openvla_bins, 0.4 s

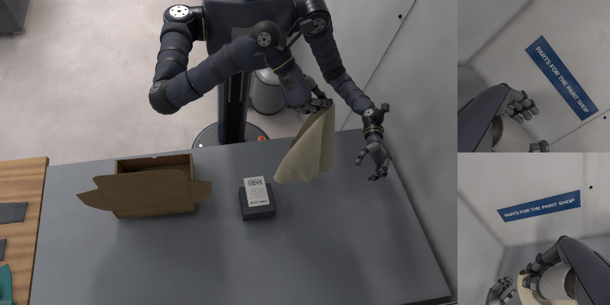R 242 -128 840, 77 25 58, -3 94 -35, 0, tips 18 42 125, 24 53 126, 7 45 125, -13 47 122, -27 49 109. L 440 51 1055, -73 59 -35, -68 -65 34, 40, tips 15 -19 124, 21 -74 125, 4 -74 126, -12 -75 121, -27 -76 110. Base. Camera 1196, 3 -49 -87

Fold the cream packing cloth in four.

130 132 126 105 87 105 0 128 128 128 128 128 128 128 128 128 128 128 128 128 128 128 128 128 128 128 128 128 106 128 128 128 128 128 128 128 128 128 128 128 128 128 128 128 128 128 128
